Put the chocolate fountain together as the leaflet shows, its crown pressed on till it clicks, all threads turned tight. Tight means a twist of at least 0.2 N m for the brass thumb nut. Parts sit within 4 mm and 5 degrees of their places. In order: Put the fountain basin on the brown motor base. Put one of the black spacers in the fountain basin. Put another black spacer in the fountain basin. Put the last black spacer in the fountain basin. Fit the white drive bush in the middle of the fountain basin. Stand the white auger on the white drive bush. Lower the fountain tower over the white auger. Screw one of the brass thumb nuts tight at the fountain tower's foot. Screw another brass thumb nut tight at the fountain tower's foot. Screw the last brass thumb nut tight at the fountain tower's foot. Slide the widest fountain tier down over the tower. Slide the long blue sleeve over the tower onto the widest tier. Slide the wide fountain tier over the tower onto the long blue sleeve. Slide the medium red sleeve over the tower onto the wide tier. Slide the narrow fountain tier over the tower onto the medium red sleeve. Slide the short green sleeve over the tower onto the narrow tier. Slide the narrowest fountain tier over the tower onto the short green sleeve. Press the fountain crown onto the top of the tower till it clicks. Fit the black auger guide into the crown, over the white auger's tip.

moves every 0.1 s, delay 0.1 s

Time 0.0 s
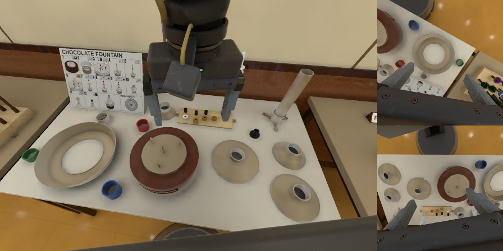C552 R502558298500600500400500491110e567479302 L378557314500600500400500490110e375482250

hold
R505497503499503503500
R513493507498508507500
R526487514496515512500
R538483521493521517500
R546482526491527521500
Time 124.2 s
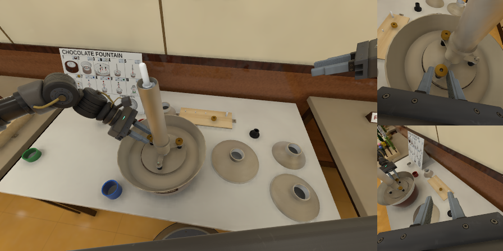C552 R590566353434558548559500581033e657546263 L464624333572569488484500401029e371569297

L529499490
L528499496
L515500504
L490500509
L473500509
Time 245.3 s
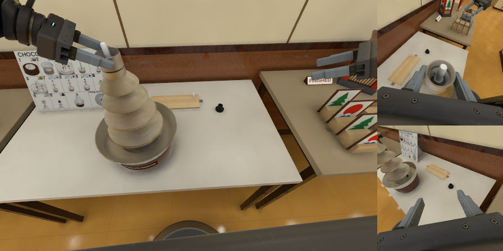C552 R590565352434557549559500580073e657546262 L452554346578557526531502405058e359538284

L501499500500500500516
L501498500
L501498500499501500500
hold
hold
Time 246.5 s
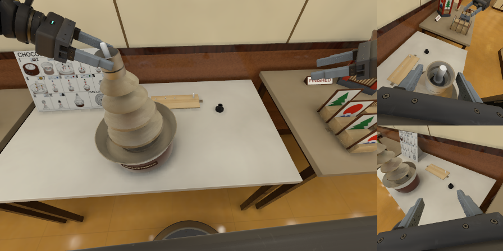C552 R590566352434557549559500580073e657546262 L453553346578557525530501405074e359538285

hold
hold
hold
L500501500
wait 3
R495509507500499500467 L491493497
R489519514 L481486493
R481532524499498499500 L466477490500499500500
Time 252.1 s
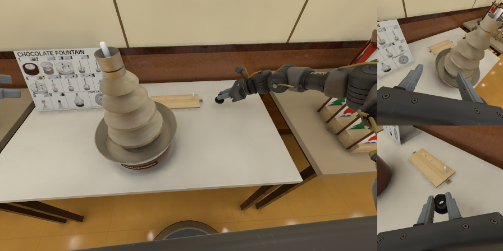C552 R537631401432564536546499589025e610560325 L390565333556557560574500432074e341549233

R472444470
R471444469
R471444468
R471445467
R471446466e498463494
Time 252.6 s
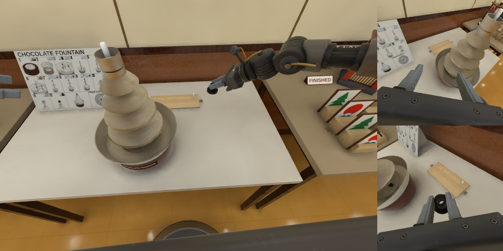C552 R523604386432564536546499589025e616542322 L390565333556557560574500432074e341549233

R470445466
R470446465
R469447465
R468448465
R467449466e479459495
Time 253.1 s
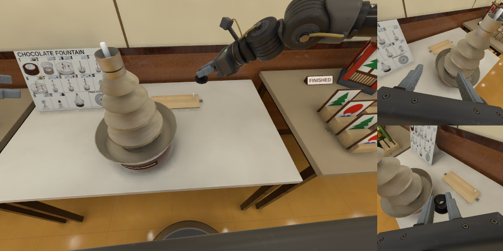C552 R507576368432564536546500589025e611521319 L390565333556557560574500432074e341549233

R465449465e476457493
R464450465e473458492
R463451465e470460490
R462451467e467459488
R461452468
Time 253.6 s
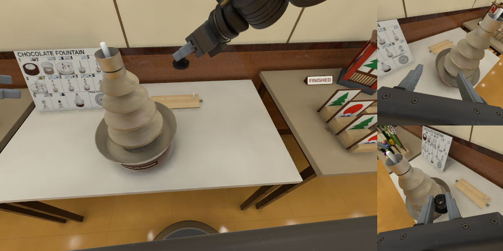C552 R492554353432564536546500589024e601504316 L390565333556557560574500432074e341548233

R459452469
R456454471
R454462477
R455473485
R463489496
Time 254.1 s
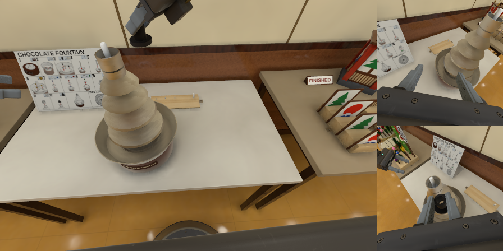C552 R471533340432565535546500589024e583487309 L390565333556557561574500432074e341549233

R474501504e474497501
R487505506
hold
hold
hold
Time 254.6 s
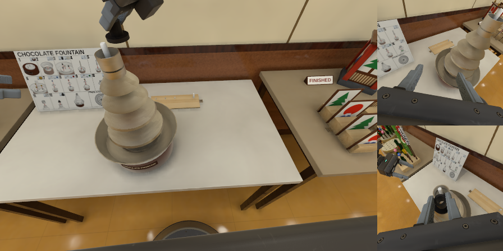C552 R462532340432564535546500589024e571485308 L390566333556557560574500432074e341549233

hold
R491500505
R483500509
R475501512
R473501512
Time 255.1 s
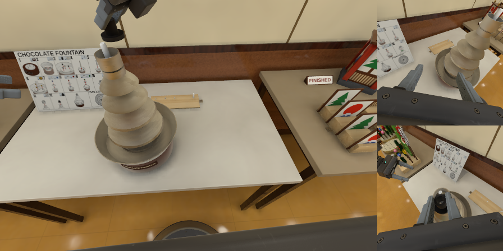C552 R457532342432564535546500589024e568485309 L390566333556557560574500432074e340549233

R477504510
R484508507
R493511504
R498511501
R501510500
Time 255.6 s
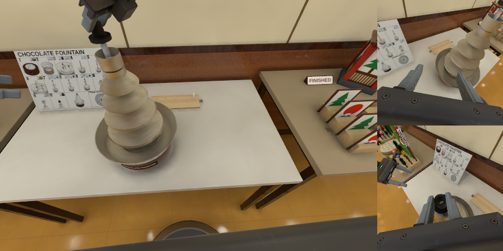C552 R449536346432564535546500589024e558488312 L390566333556557560574500432074e341549233

R501509500
R500506500
hold
hold
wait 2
R501502500
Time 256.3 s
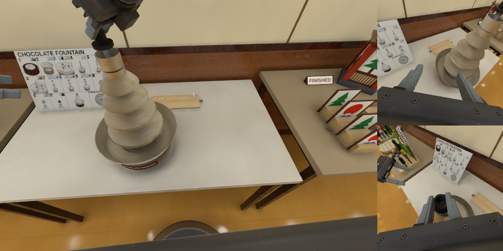C552 R449539346432564535546500589024e558490313 L390566333556557560574500432074e341549233

R501503500
R501505500
R501504500
R501505500
R501504500
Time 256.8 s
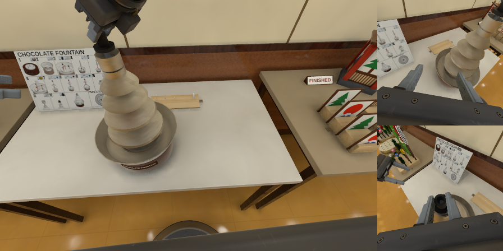C552 R449541346432564535546500589024e559491314 L390566333556557560574500432074e341549233

R501505500
R501505500
R500506500
R500506500
R500506500
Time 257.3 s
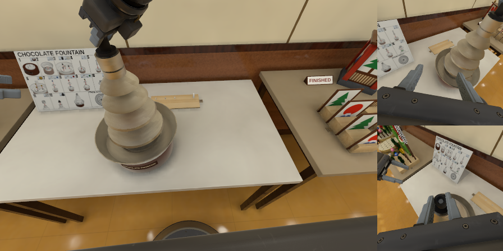C552 R449543346432564535546500589024e559492315 L390566333556557560574500432074e341549233

R501505500
R501505500
R500505500
R500506500
R500506499
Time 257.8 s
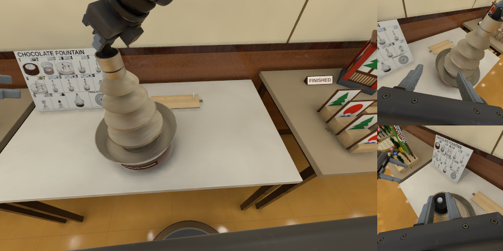C552 R449546346432564536546500589024e558493316 L390566333556557560574500432074e341549233

R501505499
R501504500
R501503500
R500502500
hold
hold
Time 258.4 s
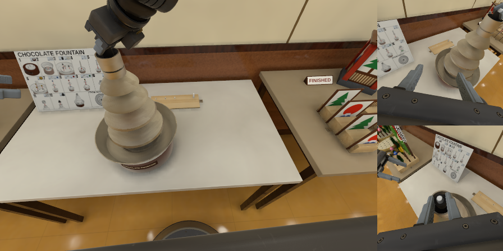C552 R449547346432564536546500589024e558494317 L390566333556557560574500432074e341549233

R500500500500500500500
L500500500
hold
hold
R500500500500500500516
R500501500
R501502500
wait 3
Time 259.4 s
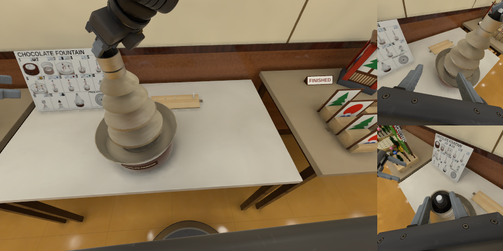C552 R450548346432564536546500589040e559494317 L390566333556557560574500432074e341549233

hold
hold
R500499500
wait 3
R509492495
R519483490
R534472484
R546468480499500499500
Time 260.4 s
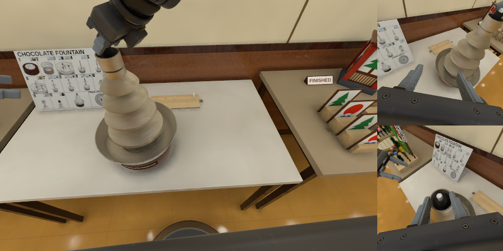C552 R453545344432564536546500589040e562492315 L390566333556557560574500432074e341549232

R559475480498500497500
R566487482498499496500e560490480
R567497487
R562500490500500500500
R549501494501501502500
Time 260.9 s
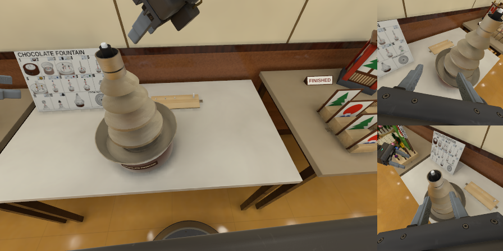C552 R479536336434567534546499589040e588487307 L390566333556557560574500432074e341549233

R534502497501501503500
R516501499
R505501500
hold
hold
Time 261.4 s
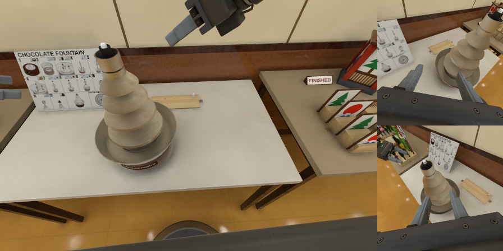C552 R494536334432564536547500588040e603491304 L390566333556557560574500432074e340549233

hold
hold
hold
hold
hold
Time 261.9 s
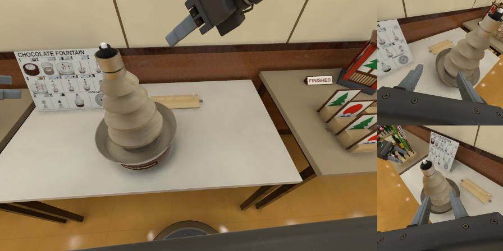C552 R494536334432564536547500588040e603491304 L390566333556557560574500432074e340549233

hold
hold
hold
hold
hold
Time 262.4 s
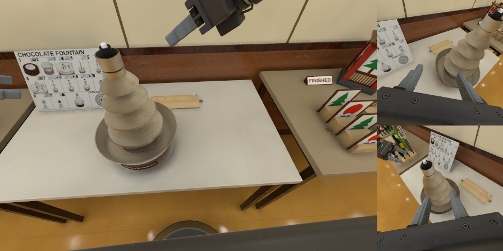C552 R494536334432564536547500588040e604491304 L390566333556557560574500432074e341549233

hold
hold
hold
hold
hold
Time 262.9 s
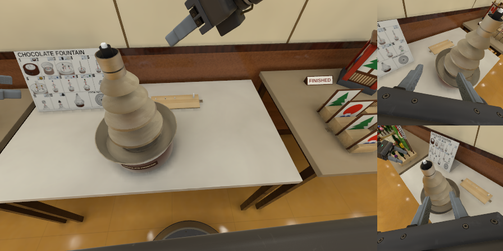C552 R494536334432564536547500588040e604491304 L390566333556557560574500432074e341549233

done
